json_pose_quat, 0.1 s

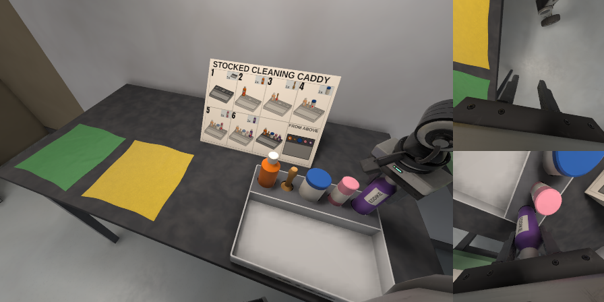R 270 -418 135, 3 -18 -98, 98 18 0, 45. L 291 380 223, 0 0 -100, -87 50 0, 40. Base. Camera 118 -15 513, 67 -13 -73, -19 -98 0
{"right": {"position": [0.270, -0.418, 0.135], "rotation": [0.072, 0.639, 0.764, -0.060], "gripper": 0.045}, "left": {"position": [0.291, 0.380, 0.223], "rotation": [0.000, 0.499, -0.866, 0.002], "gripper": 0.040}, "base": [0.000, 0.000, 0.000]}

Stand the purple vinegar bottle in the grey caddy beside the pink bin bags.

{"right": {"position": [0.270, -0.418, 0.130], "rotation": [0.073, 0.639, 0.764, -0.060], "gripper": 0.039}}
